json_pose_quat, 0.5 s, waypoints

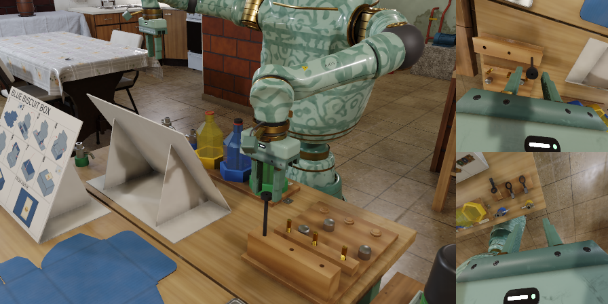R 397 -409 308, 0 0 -100, 1 -100 0, 43. L 587 362 179, 0 0 -100, 13 -99 0, 39. Base. Camera 1096 867 590, -57 -71 -42, -78 63 1
{"right": {"position": [0.397, -0.409, 0.308], "rotation": [0.002, -1.000, -0.007, -0.001], "gripper": 0.043}, "left": {"position": [0.587, 0.362, 0.179], "rotation": [0.002, 0.998, 0.067, 0.001], "gripper": 0.039}, "base": [0.000, 0.000, 0.000]}

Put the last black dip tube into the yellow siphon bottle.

{"left": {"position": [0.587, 0.362, 0.177], "rotation": [0.002, 0.998, 0.062, 0.007], "gripper": 0.000}}
